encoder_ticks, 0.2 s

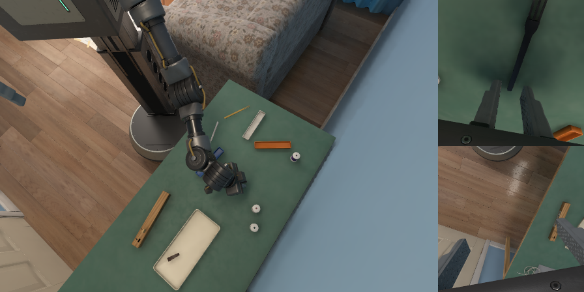R joints 150 -9 -132 95 -28 54 -157, 456 21 1299, 0 0 -100, 0 100 0, 110. L joints 33 21 -4 51 39 -85 55, 550 575 826, -8 37 -92, -98 -21 0, 26. Torso joints 852. Camera 702 551 1671, -34 -7 -94, -1 100 -7
3755,1942,547,3133,1725,2664,262,110,2425,2283,2004,2628,2488,1080,2672,26,852

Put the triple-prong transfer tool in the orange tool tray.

3756,1943,548,3134,1725,2664,263,110,2426,2275,2017,2607,2478,1105,2676,26,852
